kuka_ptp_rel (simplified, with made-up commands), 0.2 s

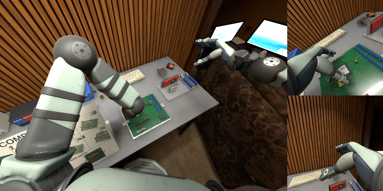R joints 143 68 49 120 12 3 -15, 529 -150 397, 26 83 -50, 94 -8 34, 81, tips 13 -10 103, 18 89 104, 3 90 105, -11 90 102. L joints 119 1 42 125 60 35 71, 461 76 84, 21 -32 -92, -83 -56 0, 81, tips 13 10 103, 19 -87 105, 5 -88 105, -9 -34 55. Torso joints 728. Base. Head 7 54. Camera 126 7 651, 58 7 -81, 12 -99 0

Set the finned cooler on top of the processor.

R: PTP_REL {A1 -0.10, A2 0.01, A3 -0.04, A4 -0.16, A5 -0.10, A6 -0.12, A7 -0.08}
L: PTP_REL {A1 -0.05, A2 -0.05, A3 0.02, A4 -0.18, A5 -0.04, A6 -0.10, A7 -0.13}
SET_base({forward 1.4, left -1.6, turn_left 0.02})
